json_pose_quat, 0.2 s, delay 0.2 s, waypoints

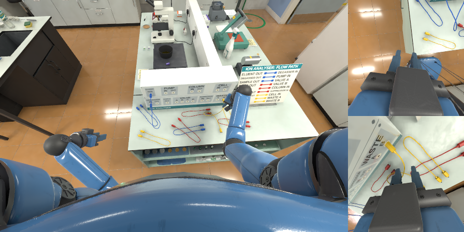R 576 -410 919, 23 0 -97, -57 -81 -13, 28. L 377 359 1027, 47 -14 -87, -29 -96 0, 30. Base. Camera 97 -5 1670, 50 -4 -87, -8 -100 0
{"right": {"position": [0.576, -0.410, 0.919], "rotation": [0.034, -0.945, 0.306, -0.109], "gripper": 0.028}, "left": {"position": [0.377, 0.359, 1.027], "rotation": [0.037, 0.956, -0.144, 0.254], "gripper": 0.030}, "base": [0.000, 0.000, 0.000]}

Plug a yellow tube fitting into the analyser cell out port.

{"right": {"position": [0.560, -0.404, 0.917], "rotation": [0.034, -0.892, 0.446, -0.069]}, "left": {"position": [0.377, 0.358, 1.027], "rotation": [0.037, 0.956, -0.147, 0.253]}}
